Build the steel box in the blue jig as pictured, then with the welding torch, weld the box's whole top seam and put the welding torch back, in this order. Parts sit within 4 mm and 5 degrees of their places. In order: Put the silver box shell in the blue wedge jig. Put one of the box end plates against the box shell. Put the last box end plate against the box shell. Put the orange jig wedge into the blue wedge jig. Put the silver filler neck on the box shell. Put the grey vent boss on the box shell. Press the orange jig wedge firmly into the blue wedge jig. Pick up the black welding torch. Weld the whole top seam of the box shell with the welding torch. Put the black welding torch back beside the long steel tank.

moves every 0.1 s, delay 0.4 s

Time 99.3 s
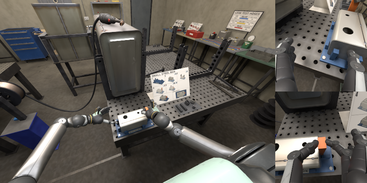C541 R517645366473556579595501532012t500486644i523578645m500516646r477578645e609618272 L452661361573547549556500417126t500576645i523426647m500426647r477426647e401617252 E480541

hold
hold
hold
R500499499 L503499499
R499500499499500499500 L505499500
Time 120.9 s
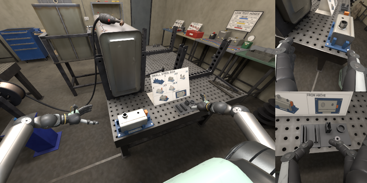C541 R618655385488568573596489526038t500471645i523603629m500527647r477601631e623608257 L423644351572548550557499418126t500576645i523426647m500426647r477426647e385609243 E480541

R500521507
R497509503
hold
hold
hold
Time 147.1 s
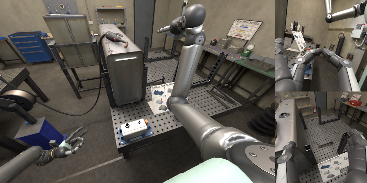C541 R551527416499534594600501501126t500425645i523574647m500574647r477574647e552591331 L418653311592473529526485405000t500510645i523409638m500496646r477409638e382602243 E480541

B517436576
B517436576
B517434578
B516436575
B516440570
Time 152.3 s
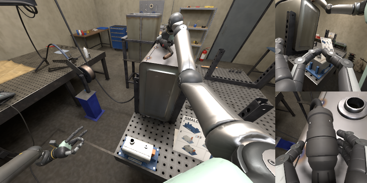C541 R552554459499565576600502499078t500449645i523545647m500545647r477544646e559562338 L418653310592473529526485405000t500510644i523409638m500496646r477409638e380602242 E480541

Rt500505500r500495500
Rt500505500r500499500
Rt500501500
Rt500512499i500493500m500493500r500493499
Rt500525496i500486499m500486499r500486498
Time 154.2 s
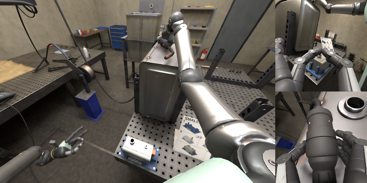C542 R552553459499566575600501500066t500459645i523542647m500542647r477535647e559562337 L418653310592473529526485405000t500510644i523409638m500496646r477409638e380602241 E480541

hold
hold
Lm500503498
hold
R499491493
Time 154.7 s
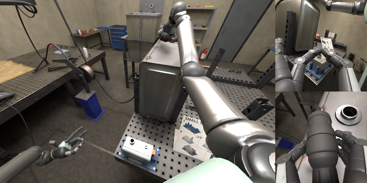C542 R553544458499566575600501500066t500459645i523540646m500543647r477535647e558554337 L418653309592473529526485405000t500510644i523409638m500496646r477409638e379602240 E480541

R498490492 Lm500503499
R498490492
R498492493502500500500
hold
hold
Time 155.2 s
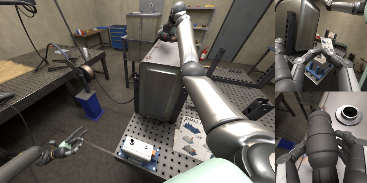C542 R553544458499566575600501500066t500459645i523540646m500543647r477535647e558554337 L418653309592473529526485405000t500510644i523409638m500496646r477409638e379602240 E480541

hold
hold
hold
hold
hold
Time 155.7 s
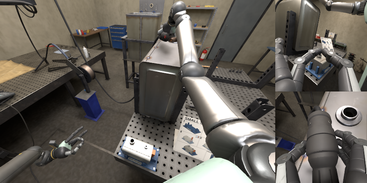C542 R552544458499565576600501500066t500459645i523540646m500543647r477535647e558554337 L418653309592473529526485405000t500510644i523409638m500496646r477409638e379602240 E480541

R497492494502501501500
R486489495505502504500e497499500
R471485496507503508500e491502500
R458481496510504511500e482506500 Le503500505
R449478495512505512500e477509499 Le504500506
R447479493512505513500
R448481491512503512500
R448484487513501512500
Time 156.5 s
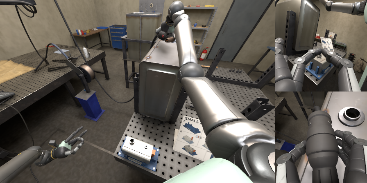C542 R546541458498562578600507498066t500459645i523540646m500543647r477535647e556555337 L417652309592474529526485405000t500510644i523409638m500496646r477409638e379602240 E480541

R451487483512500510500
R452492478512498509500
R452495474512496508500 Lm500504498
R455499470512494505500e491532490
R457501466512493503500e495533489
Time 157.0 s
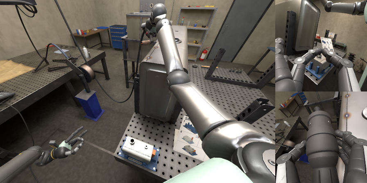C542 R519534457491545589595529495066t500459645i523540646m500543647r477536647e546564336 L418653309592473529526485405000t500510644i523409638m500496646r477409638e380602240 E480541

R462505462512492502500e498536487 Lm500504499
R466508459512491501500e500537485
R470511458511491499500e504536483
R473512457511491498500e508534483
R477514455512490497500e512534481
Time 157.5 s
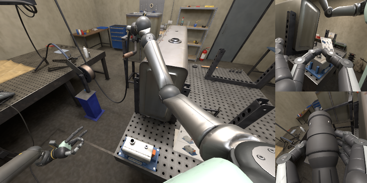C542 R494536445480527594592539508066t500460645i523540646m500543647r477536647e540581331 L418653309592473529526485405000t500510644i523409638m500496646r477409638e380602240 E480541

R479515454513490497500e516533480
R482515454513490497500e519530480
R483516452513490496500e522528480
R485517452514491496500e525525480
R486518451515491496500e526523479
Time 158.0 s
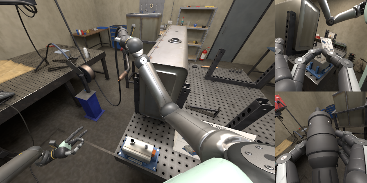C542 R477545423465511593590533530066t500460645i523540646m500543647r477536647e543602322 L418653309592473529526485405000t500510644i523409638m500496646r477409638e380602241 E480541

R488517452515491497500e525521478 Lm500503498
R489517452515491498500e523519477
R489518452516492498500e522518476
R489518451517493498500e520517475
R489517452517493499500
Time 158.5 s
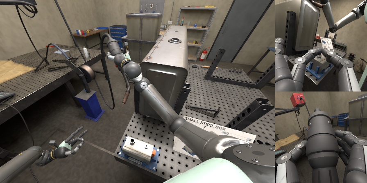C542 R467557399450496586585515550066t500459645i523540646m500543647r477536647e556616311 L418653310592473529526485405000t500510644i523409638m500496646r477409638e380602241 E480541

R489519451518494499500
R489519452519495500500
R489519453519495501500
R489520453519496501500
R489522453519498501500 L503497499
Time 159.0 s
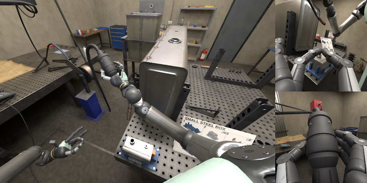C541 R460569374438478575578494563066t500459645i523540646m500543647r477535647e567626297 L418653310592473529526485405000t500510644i523409638m500496646r477409638e380602241 E480541

R488523455519500501500e499507482 L509493500
R487524456519501501500e495507484 L515488502
R487525457519503501500e490508484 L519485503
R488525460519505500500i500484498m500482497r500482496e486508484 L519484503
R487527461518507500500e483507484 L520483503
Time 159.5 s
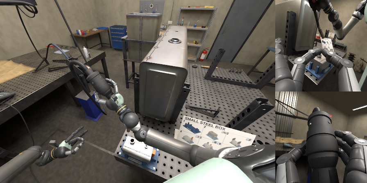C541 R454582350433458561574471561066t500459645i523540646m500542647r477535647e573633283 L418653310592473529526485405000t500510644i523409638m500496646r477409638e380602242 E480541

R489525466516508500500e481506486 L519484503
R491519473513506500500e483505489 L517486503501501500500
R494510483508503501500e488503494 L514489502
R498502491505501501500e492501498 L510492501
Re495500502
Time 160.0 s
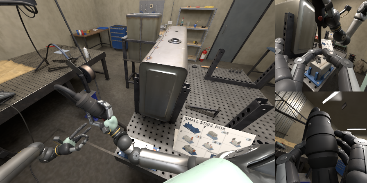C541 R447599329436442551577452541066t500458645i523539646m500542647r477534646e568637273 L426646312592473529526485405000t500510644i523409638m500496646r477409638e380604238 E480541

hold
hold
hold
hold
L503498498
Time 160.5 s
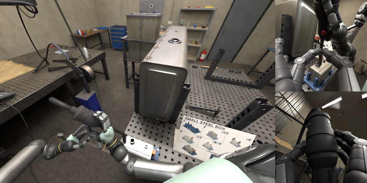C541 R444607320439438549579445529066t500458645i523539646m500541646r477534646e564638269 L432642314592473528525486404000t500510644i523409638m500496646r477409638e381607235 E480541

L504497498
hold
hold
hold
hold
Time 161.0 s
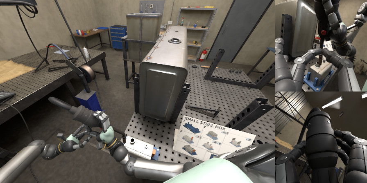C541 R444607320439438548578445529066t500458645i523539646m500541646r477534646e564638269 L432642314592473528525486404000t500510644i523409638m500496646r477409638e381607235 E480541

hold
hold
hold
R499499498501500503500 L513500500e504506495
R496504498 L522502502500499500500e507512491
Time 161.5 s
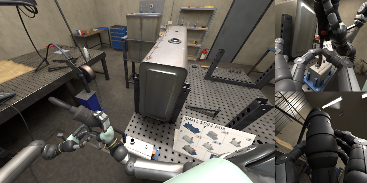C541 R444607320439438548578445529066t500458645i523539646m500541646r477534646e564638269 L432641314592473528525485404000t500510644i523409638m500496646r477409638e382608235 E480541

R495507497501500503500 L521498502
R496505497502500503500 L515492503
R497505497502500503500 L510493502
R497503499
R499500499
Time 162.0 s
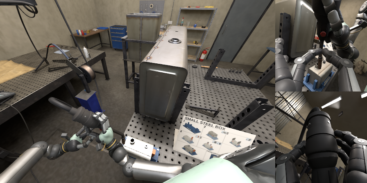C541 R442609320440437549579446529066t500458645i523539646m500541646r477534646e562639267 L437642315592472528525485404000t500510644i523409638m500496646r477409638e383610232 E480541

hold
hold
hold
hold
hold
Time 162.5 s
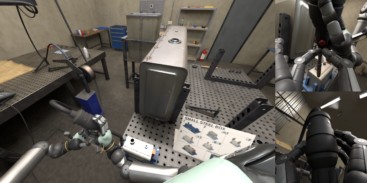C541 R440613319441436549580447528066t500458645i523539646m500541646r477534646e558639265 L440641316592473528525485404000t500510644i523409638m500496646r477409638e385613231 E480541

R501495500
R503496501
R504496501
hold
hold
hold
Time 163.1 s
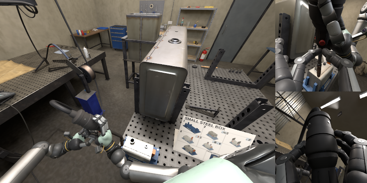C541 R441613320441436549580447528066t500458645i523539646m500541646r477534646e558639265 L440641316592473528525485404000t500510644i523409638m500496646r477409638e385613231 E480541

hold
hold
hold
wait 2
R500496498 L507497500
R498498496 L512497501
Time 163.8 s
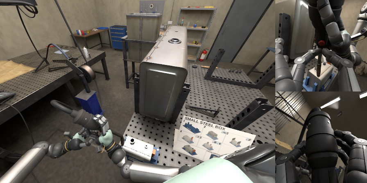C541 R441614320441436549580447528066t500458645i523539646m500541646r477534646e559639265 L440641316592473528525485404000t500510644i523409638m500496646r477409638e385613231 E480541

R498499496 L513496501
R500498497502500502500 L510496501
R501497499 L508496501
L508496501m500503499
R500496499 L507496500t500487494i500499500m500519490r500499500
L506496499500501500500t500477487i500502501m500532478r500502501
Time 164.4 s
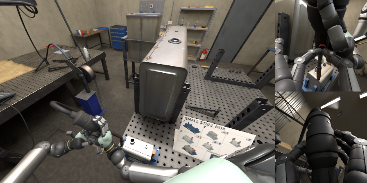C541 R440615319441436549580447527066t500458645i523539646m500541646r477534646e558640264 L444640317592473528525485404000t500510644i523409638m500496646r477409638e387615230 E480541

Lt500471482i500506504m500539469r500506504
Li500507504m500538470r500507504
Li500507504r500507504
Lt500472483i500506503m500539470r500506503
R500496498 Li500506503r500506503
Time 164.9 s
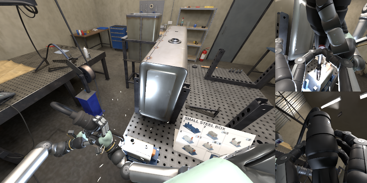C541 R440615319441436549580446526066t500458644i523539646m500541646r477534646e558639265 L445640317592473528525485404000t500509644i523410639m500498644r477410639e387616230 E480541

R501497498 L505497500
R503498498 L507498500i500503501r500503501
R503498498 L508498499i500502501r500502501
R503497497 L507497498
R503496497 L507496498
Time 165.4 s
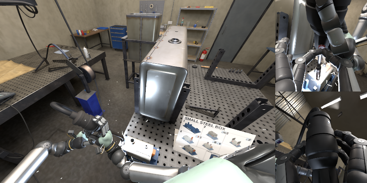C541 R440615319441436549580446526066t500458644i523539646m500541646r477534646e558639265 L445640317592473528525485404000t500509644i523419644m500498644r477419644e387616230 E480541

R503496497 L507496498
R503496497 L507496499
R503496497 L507497499
R503496497 L507497498
R502496497
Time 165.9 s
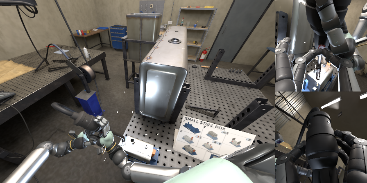C541 R442616319441436549580446527066t500458644i523539646m500542646r477534646e559639265 L447640317592473528525485404000t500509644i523422645m500498644r477422645e388616229 E480541

R502496497 L506496498
R503496497 L507496498
R503496497 L507497498
R503496497 L507497499
R503496497 L507496499
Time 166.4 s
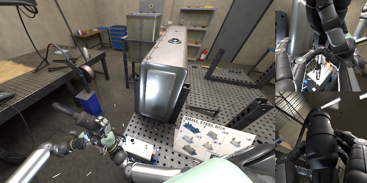C541 R443616319441436549580446527066t500458644i523539646m500542646r477534646e561639264 L448640316592473528525485404000t500509644i523422645m500498644r477422645e389617229 E480541

R503496497e497500501 L507496498
R502496496e496500500 L506497498
R502497497e496500499 L506497498
R502496497e496500499 L506497498
R503496497e497500499 L507497498
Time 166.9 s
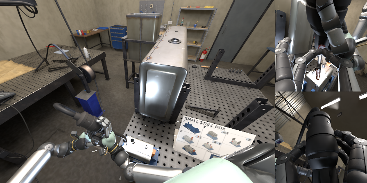C541 R445616318441436549580446526066t500458644i523539646m500542646r477534646e562639264 L450640316592473528525485404000t500509644i523422645m500498644r477422645e389618228 E480541

R503496497e497501499 L507497498
R503496497e496501499 L507497499
R502496497e496500499 L506496499
R502496496e496500499 L506496498
R502497496e497500499 L506497498
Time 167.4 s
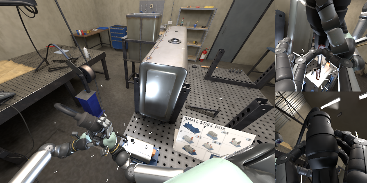C541 R446616318441436549580446527066t500458644i523539646m500542646r477534646e564639264 L451640315592473528524485404000t500509644i523422645m500498645r477422645e390619227 E480541

R503497496e497500498 L506497498
R503496497e496500498 L507496499
R503496497e496501499 L507497499
R502497497e497501499 L506497498
R502497497e496501498 L506497498
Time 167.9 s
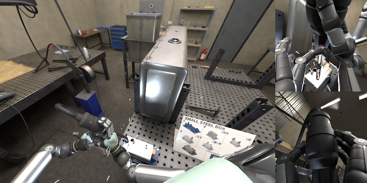C541 R448616317441436549580446526066t500458644i523539646m500542646r477534646e565639264 L452640315592473528524485404000t500509644i523422645m500498645r477422645e390620226 E480541

R501496497e495500498
Re494500499
hold
hold
hold
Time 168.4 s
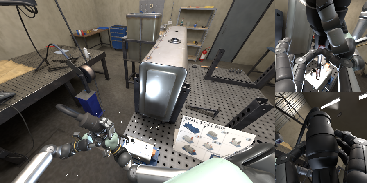C541 R449616317441436549580446526066t500458644i523539646m500542646r477534646e567639264 L454640314592473528524485404000t500509644i523422645m500498645r477422645e391620225 E480541

hold
R501496497 L505496499
R502496497 L506496499
R503496497 L506497498
R503496496 L506497498
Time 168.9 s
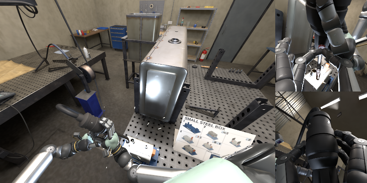C541 R449616317441436549580446526066t500458644i523539646m500542646r477534646e567639264 L454640314592473528524485404000t500509644i523422645m500498645r477422645e391620225 E480541

R503496496 L506497498
L506497498
R503496497 L506497498
R503496497 L507497498
R503496497 L507497498
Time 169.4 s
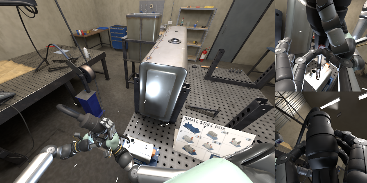C541 R450616316441436549580446526066t500458644i523539646m500542646r477534646e568639263 L455640314592473528524485404000t500509644i523422645m500498645r477422645e392621224 E480541

R503496497 L507497498
R503497497
R503497497 L506497499
R503496497 L506497498
R503496496 L506496498
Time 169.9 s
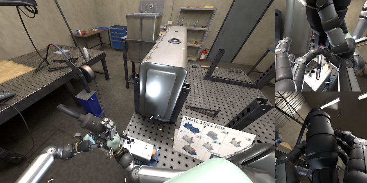C541 R452616316441436549580446527066t500458644i523539646m500542646r477534646e569639263 L456640313592473528524485404000t500509644i523422645m500498645r477422645e392622223 E480541

R503496496 L507496498
R503496497
R502497497 L506497499
R502497497 L506497499
R503497497 L506497498
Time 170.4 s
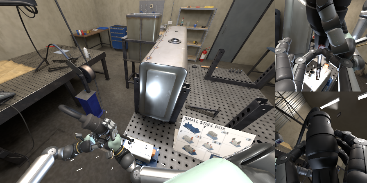C541 R453616315441436549580446526066t500458644i523539646m500542646r477534646e570639262 L458640313592473528524485404000t500509644i523422645m500498645r477422645e393622222 E480541

R503496496 L507496498
R503496496
R503496497 L506497499
R503497497 L506497499
R503497497 L506497498
